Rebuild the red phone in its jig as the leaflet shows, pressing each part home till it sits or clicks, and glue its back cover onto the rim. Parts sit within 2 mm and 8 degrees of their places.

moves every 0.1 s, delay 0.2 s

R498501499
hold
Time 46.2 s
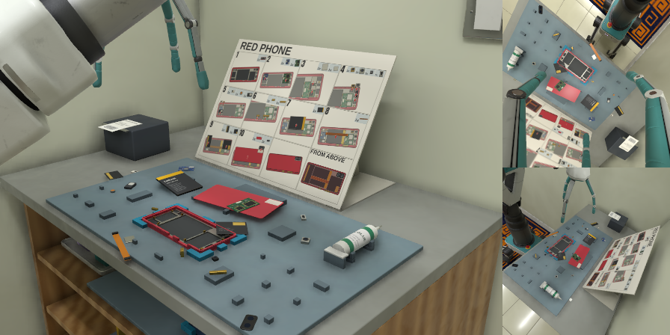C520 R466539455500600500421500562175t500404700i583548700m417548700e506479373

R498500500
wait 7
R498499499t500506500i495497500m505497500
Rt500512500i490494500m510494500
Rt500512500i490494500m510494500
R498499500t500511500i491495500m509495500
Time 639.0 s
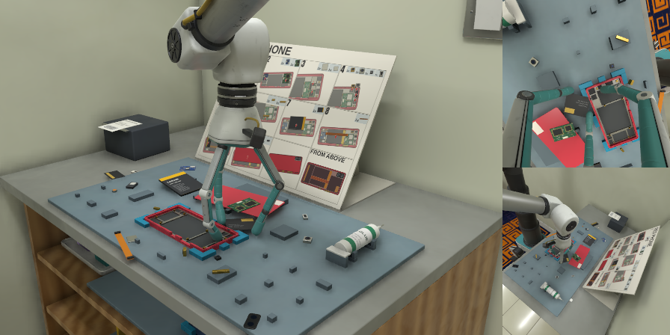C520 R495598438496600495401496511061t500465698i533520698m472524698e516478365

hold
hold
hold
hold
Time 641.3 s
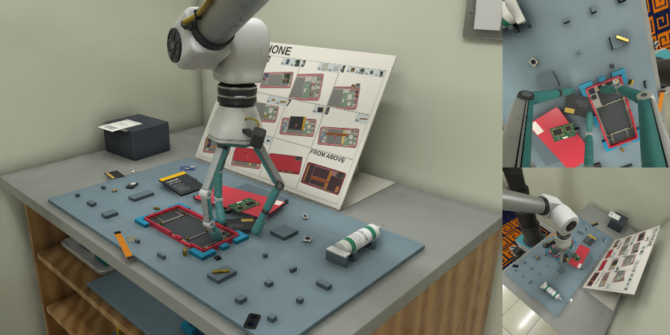C520 R495598438496600495401496511061t500465698i533520698m472524698e516478365

hold
hold
hold
hold
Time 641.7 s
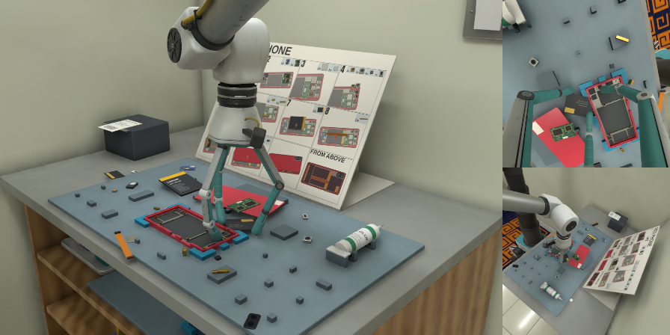C520 R495598438496600495401496511061t500465698i533520698m472524698e516478365

hold
hold
hold
hold
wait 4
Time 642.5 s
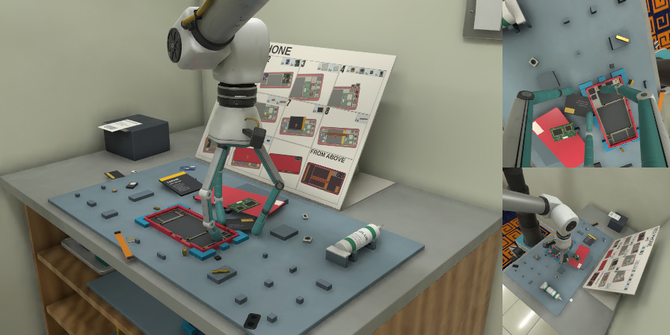C520 R495598438496600495401496511061t500465698i533520698m472524698e516478365

hold
hold
hold
hold
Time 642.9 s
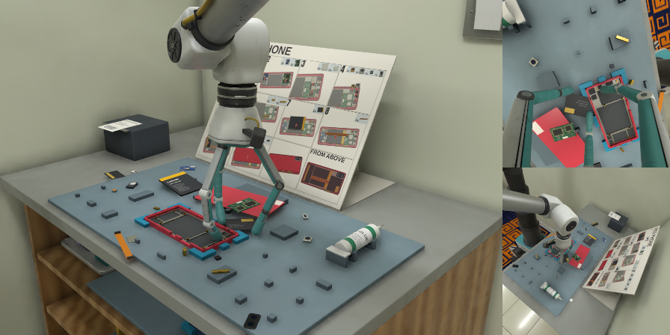C520 R495598438496600495401496511061t500465698i533520698m472524698e516478365

hold
hold
hold
hold
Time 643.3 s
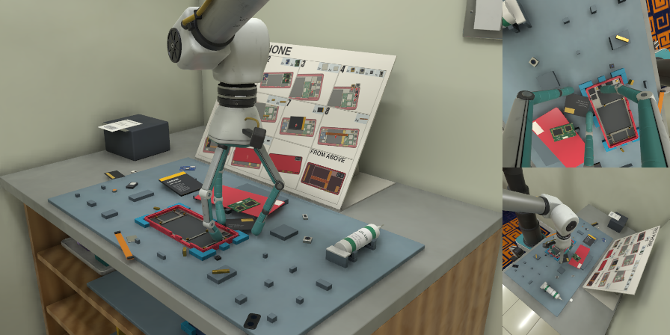C520 R495598438496600495401496511061t500465698i533520698m472524698e516478365

hold
hold
hold
hold
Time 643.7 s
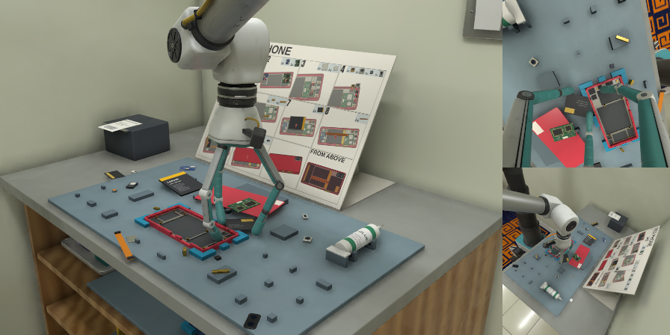C520 R495598438496600495401496511061t500465698i533520698m472524698e516478365

hold
hold
hold
hold
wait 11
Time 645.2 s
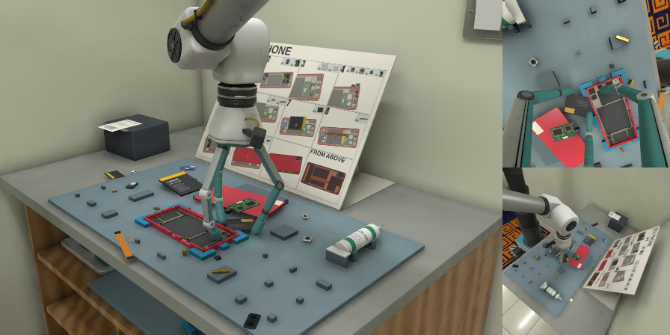C520 R495598438496600495401496511061t500465698i533520698m472524698e516478365

hold
hold
hold
hold
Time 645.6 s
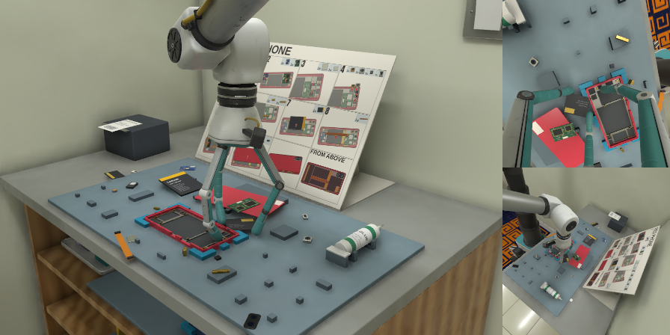C520 R495598438496600495401496511061t500465698i533520698m472524698e516478365

hold
hold
hold
hold
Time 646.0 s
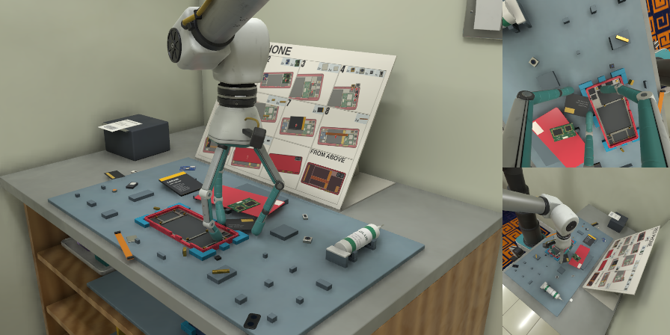C520 R495598438496600495401496511061t500465698i533520698m472524698e516478365

hold
hold
hold
hold
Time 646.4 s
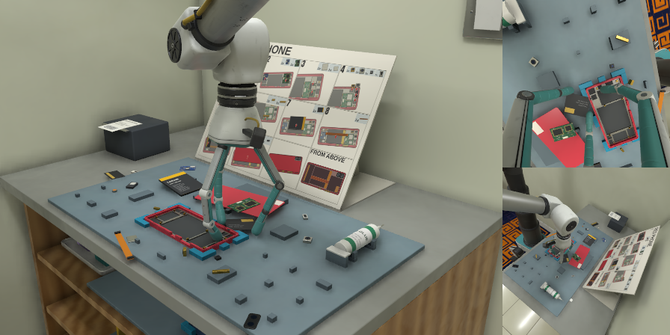C520 R495598438496600495401496511061t500465698i533520698m472524698e516478365

hold
hold
hold
hold
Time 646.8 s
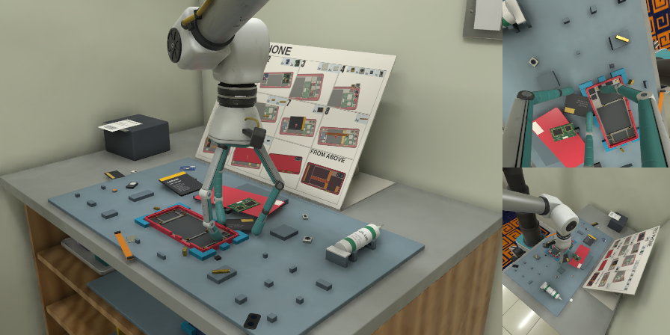C520 R495598438496600495401496511061t500465698i533520698m472524698e516478365

hold
hold
hold
hold
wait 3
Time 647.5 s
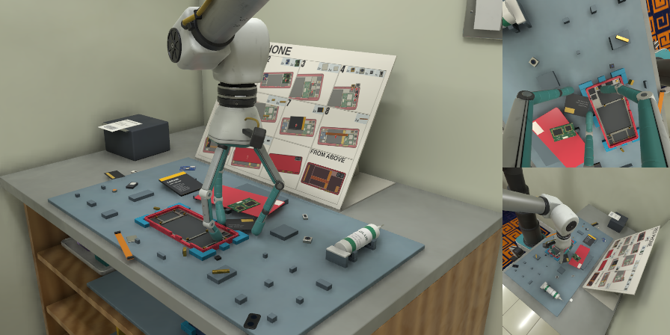C520 R495598438496600495401496511061t500465698i533520698m472524698e516478365

hold
hold
hold
hold
hold
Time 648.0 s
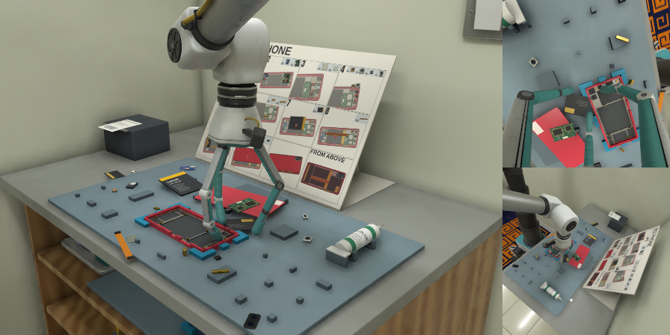C520 R495598438496600495401496511061t500465698i533520698m472524698e516478365

hold
hold
hold
hold
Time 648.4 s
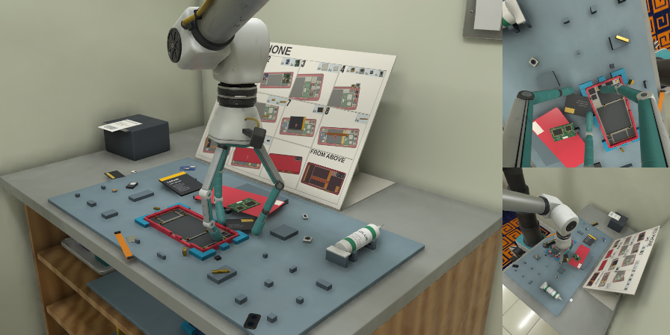C520 R495598438496600495401496511061t500465698i533520698m472524698e516478365

hold
hold
hold
hold
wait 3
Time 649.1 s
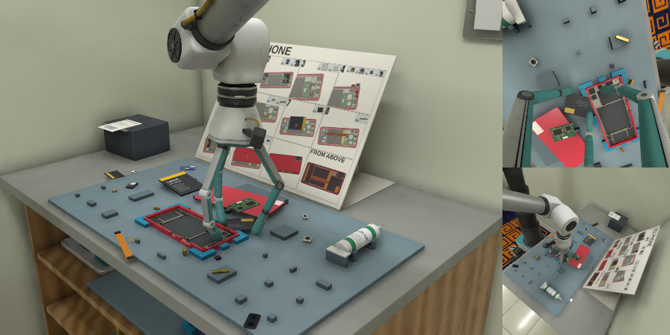C520 R495598438496600495401496511061t500465698i533520698m472524698e516478365

R501510502
hold
hold
hold
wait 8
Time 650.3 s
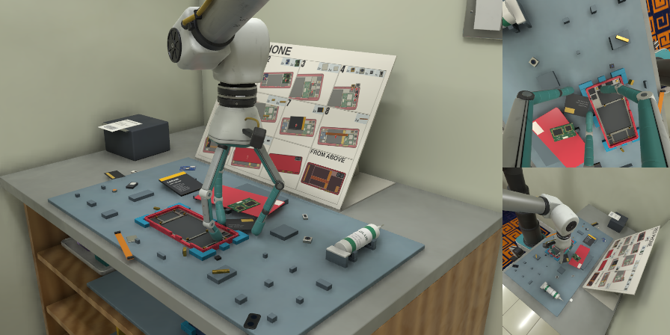C520 R495598438496600495401496511061t500465698i533520698m472524698e516478365

hold
hold
hold
hold
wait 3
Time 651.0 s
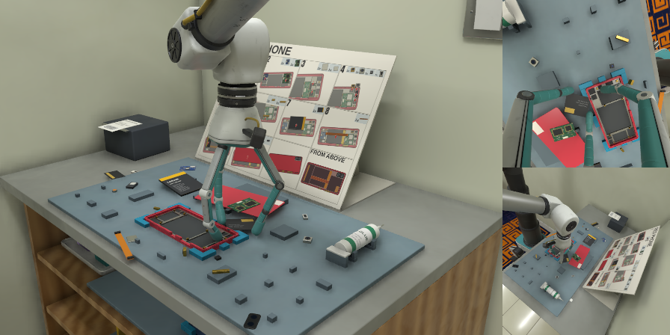C520 R495598438496600495401496511061t500465698i533520698m472524698e516478365

hold
hold
hold
hold
hold
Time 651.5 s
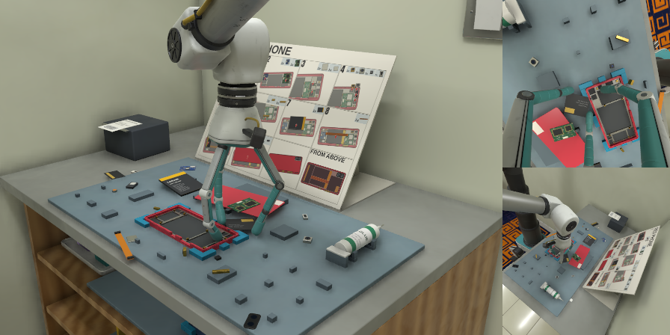C520 R495598438496600495401496511061t500465698i533520698m472524698e516478365

hold
hold
hold
hold
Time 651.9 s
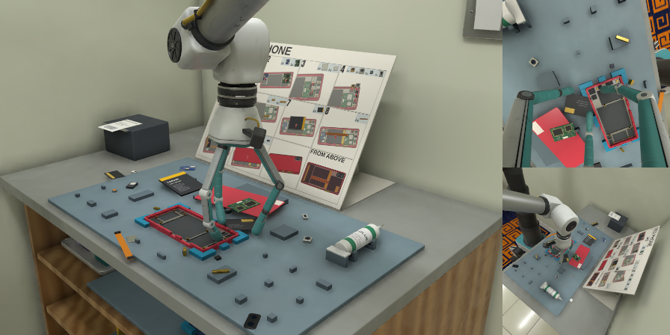C520 R495598438496600495401496511061t500465698i533520698m472524698e516478365

hold
hold
hold
hold
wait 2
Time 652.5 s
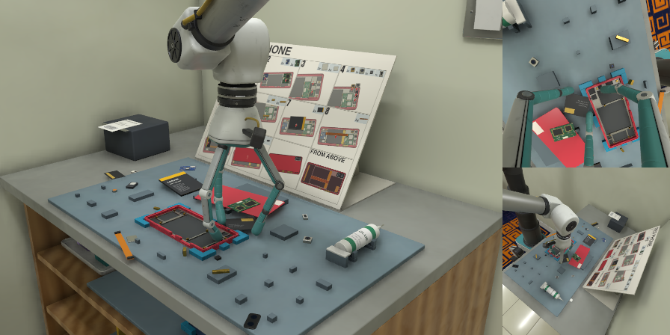C520 R495598438496600495401496511061t500465698i533520698m472524698e516478365

hold
hold
hold
hold
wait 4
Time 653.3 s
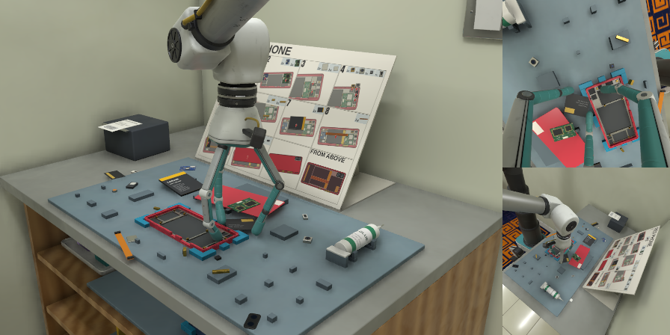C520 R495598438496600495401496511061t500465698i533520698m472524698e516478365

hold
hold
hold
hold
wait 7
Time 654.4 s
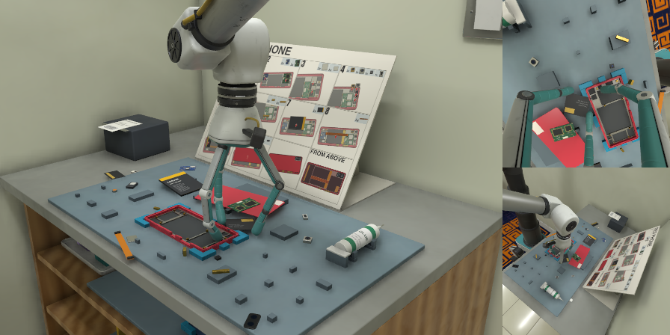C520 R495598438496600495401496511061t500465698i533520698m472524698e516478365

hold
hold
hold
hold
hold
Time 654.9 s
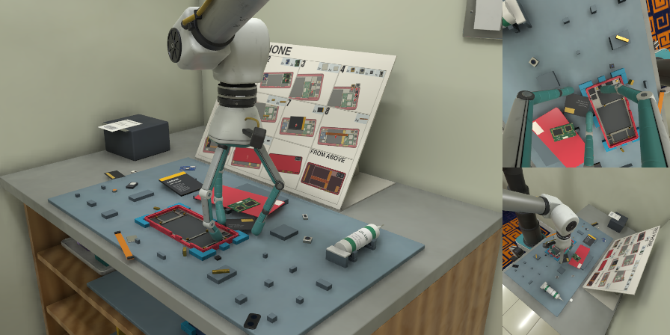C520 R495598438496600495401496511061t500465698i533520698m472524698e516478365

hold
hold
hold
hold
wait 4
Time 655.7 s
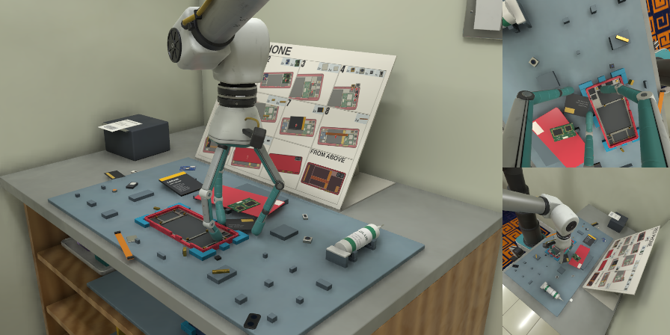C520 R495598438496600495401496511061t500465698i533520698m472524698e516478365

hold
hold
hold
hold
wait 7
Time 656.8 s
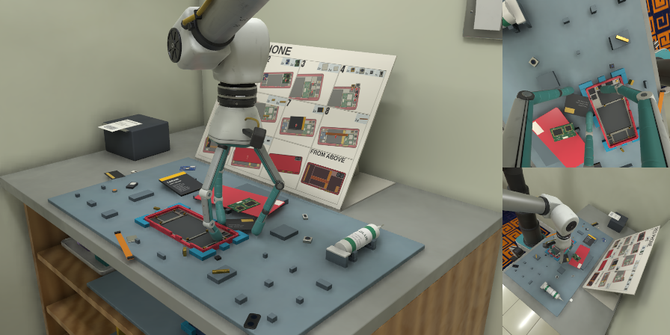C520 R495598438496600495401496511061t500465698i533520698m472524698e516478365

hold
hold
hold
hold
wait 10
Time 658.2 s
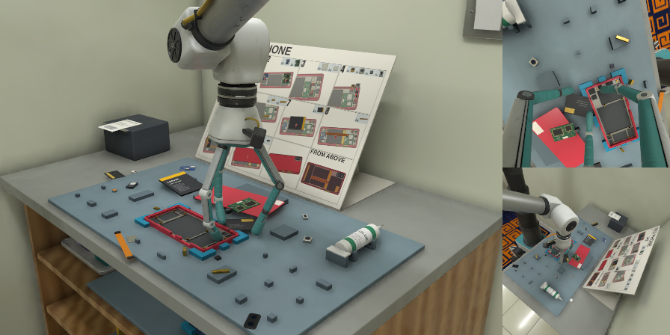C520 R495598438496600495401496511061t500465698i533520698m472524698e516478365

hold
hold
hold
hold
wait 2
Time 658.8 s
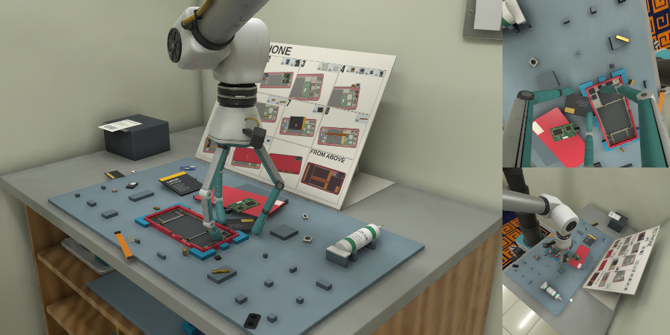C520 R495598438496600495401496511061t500465698i533520698m472524698e516478365

hold
hold
hold
hold
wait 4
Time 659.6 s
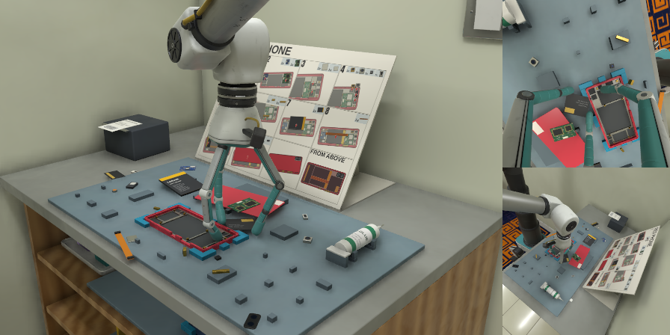C520 R495598438496600495401496511061t500465698i533520698m472524698e516478365

hold
hold
hold
hold
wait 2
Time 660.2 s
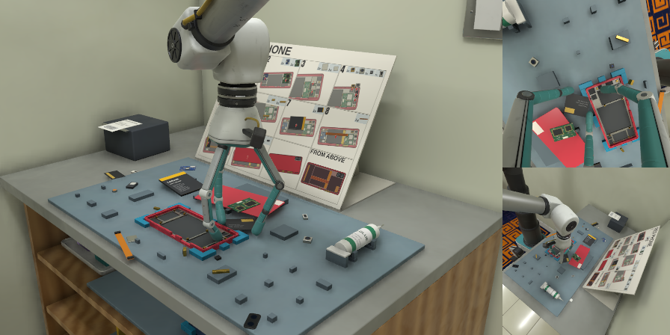C520 R495598438496600495401496511061t500465698i533520698m472524698e516478365

hold
hold
hold
hold
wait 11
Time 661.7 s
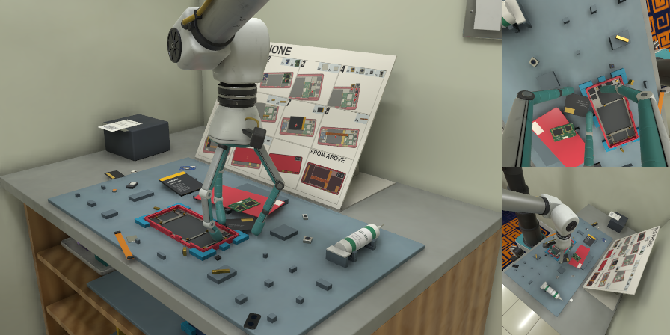C520 R495598438496600495401496511061t500465698i533520698m472524698e516478365

hold
hold
hold
hold
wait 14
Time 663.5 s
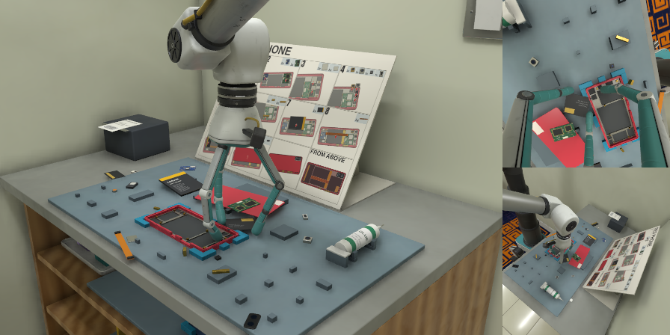C520 R495598438496600495401496511061t500465698i533520698m472524698e516478365

hold
hold
hold
hold
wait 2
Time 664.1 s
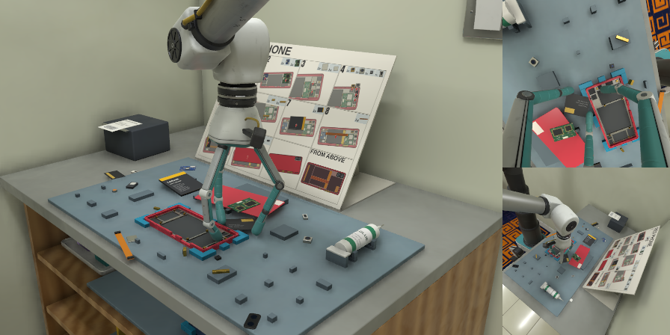C520 R495598438496600495401496511061t500465698i533520698m472524698e516478365

hold
hold
hold
hold
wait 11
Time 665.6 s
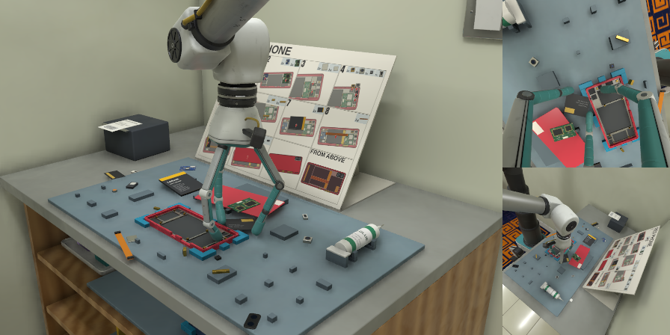C520 R495598438496600495401496511061t500465698i533520698m472524698e516478365

hold
hold
hold
hold
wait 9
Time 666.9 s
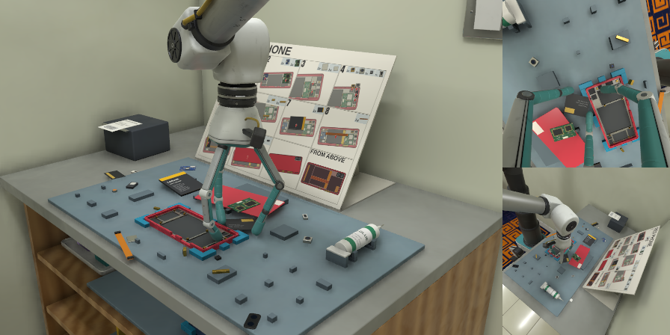C520 R495598438496600495401496511061t500465698i533520698m472524698e516478365

hold
hold
hold
hold
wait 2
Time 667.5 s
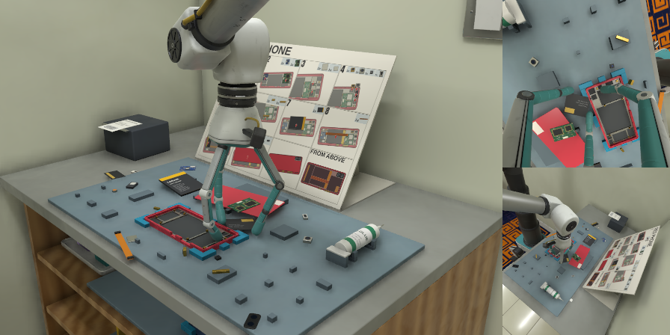C520 R495598438496600495401496511061t500465698i533520698m472524698e516478365

hold
hold
hold
hold
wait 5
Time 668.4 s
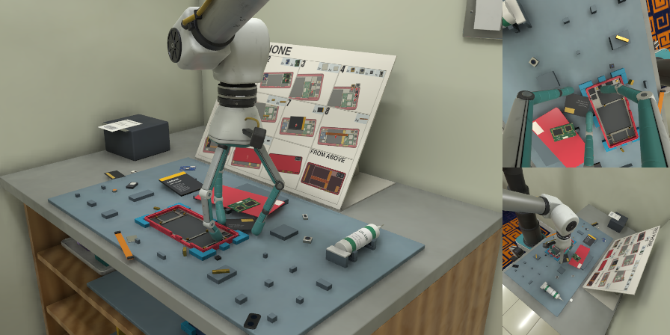C520 R495598438496600495401496511061t500465698i533520698m472524698e516478365

hold
hold
hold
hold
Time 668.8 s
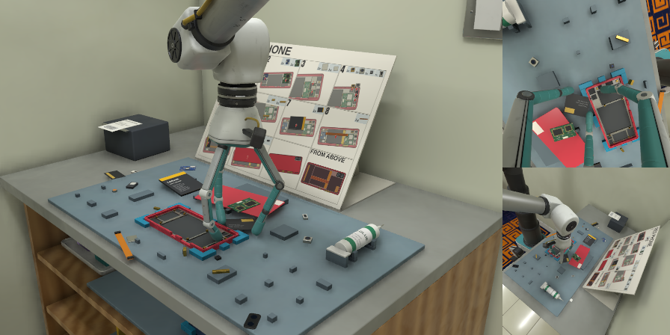C520 R495598438496600495401496511061t500465698i533520698m472524698e516478365

hold
hold
hold
hold
hold
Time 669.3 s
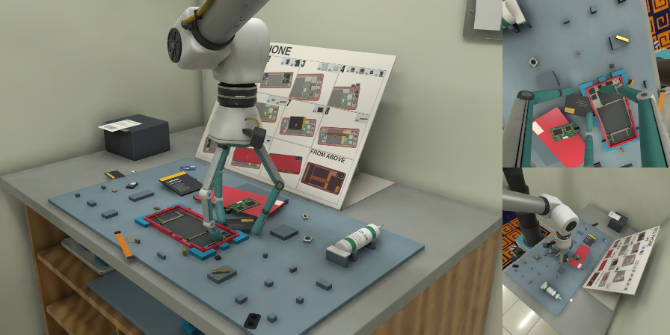C520 R495598438496600495401496511061t500465698i533520698m472524698e516478365

hold
hold
hold
hold
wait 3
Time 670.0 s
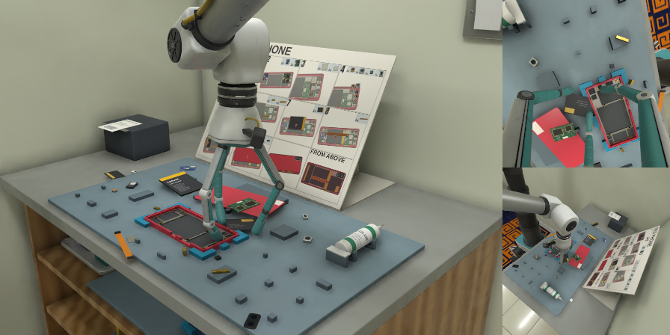C520 R495598438496600495401496511061t500465698i533520698m472524698e516478365

hold
hold
hold
hold
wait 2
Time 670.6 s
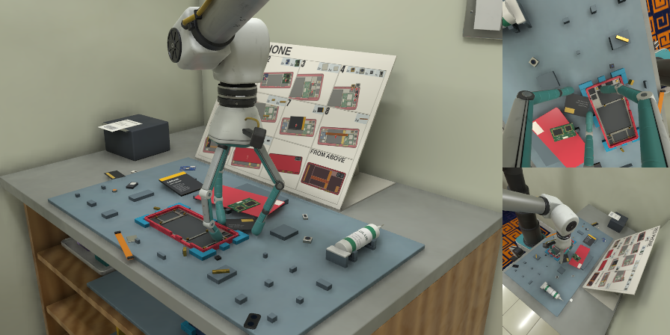C520 R495598438496600495401496511061t500465698i533520698m472524698e516478365

hold
hold
hold
hold
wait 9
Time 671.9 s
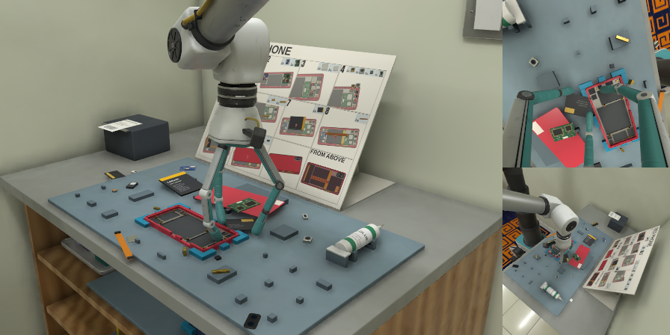C520 R495598438496600495401496511061t500465698i533520698m472524698e516478365

hold
hold
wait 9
R501510502
hold
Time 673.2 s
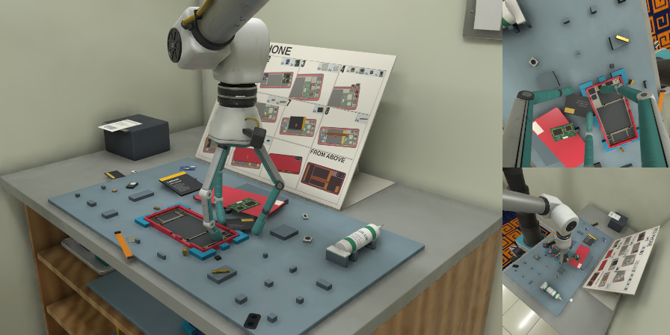C520 R495598438496600495401496511061t500465698i533520698m472524698e516478365

hold
hold
hold
hold
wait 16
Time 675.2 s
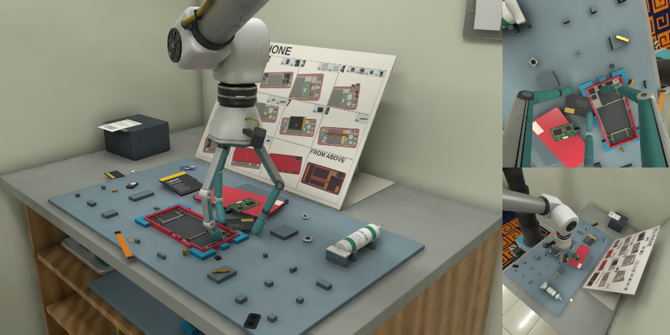C520 R495598438496600495401496511061t500465698i533520698m472524698e516478365

hold
hold
hold
hold
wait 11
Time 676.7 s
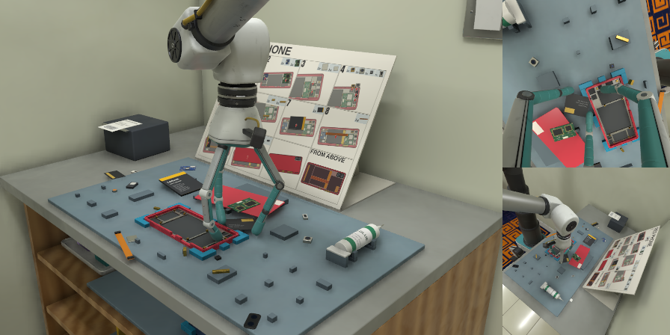C520 R495598438496600495401496511061t500465698i533520698m472524698e516478365

hold
hold
hold
hold
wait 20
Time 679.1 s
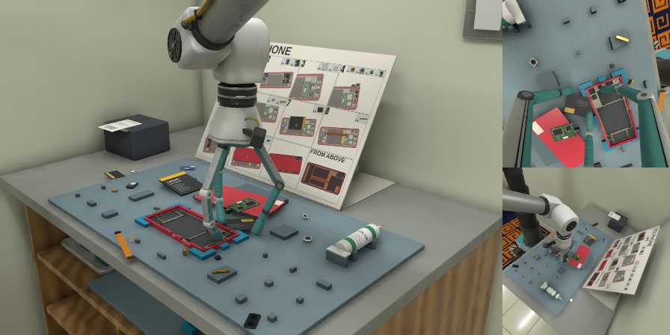C520 R495598438496600495401496511061t500465698i533520698m472524698e516478365

hold
hold
hold
hold
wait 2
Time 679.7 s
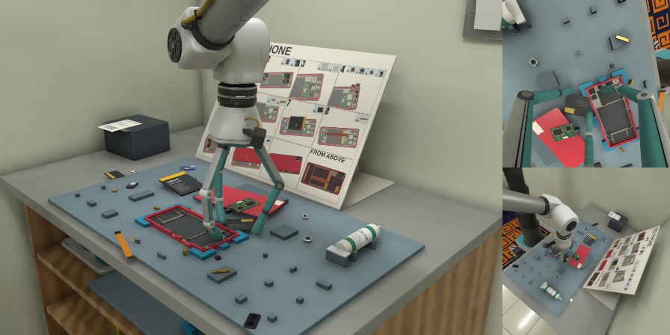C520 R495598438496600495401496511061t500465698i533520698m472524698e516478365

hold
hold
hold
hold
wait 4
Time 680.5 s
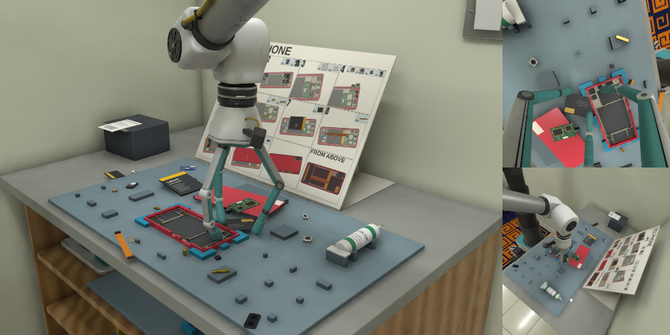C520 R495598438496600495401496511061t500465698i533520698m472524698e516478365

hold
hold
hold
hold
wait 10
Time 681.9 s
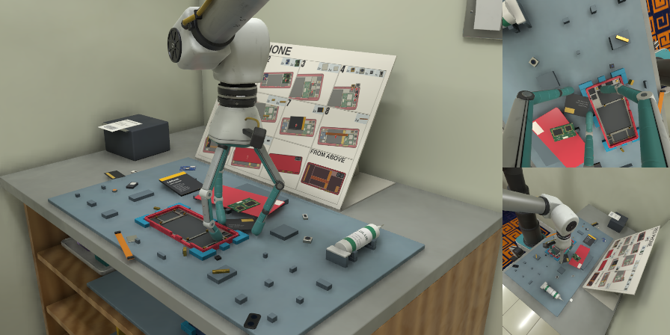C520 R495598438496600495401496511061t500465698i533520698m472524698e516478365

hold
hold
hold
hold
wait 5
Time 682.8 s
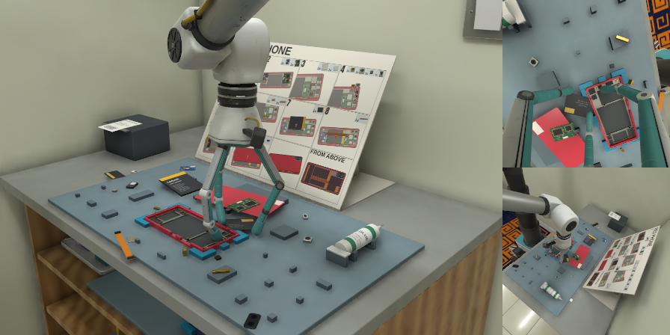C520 R495598438496600495401496511061t500465698i533520698m472524698e516478365

hold
hold
hold
hold
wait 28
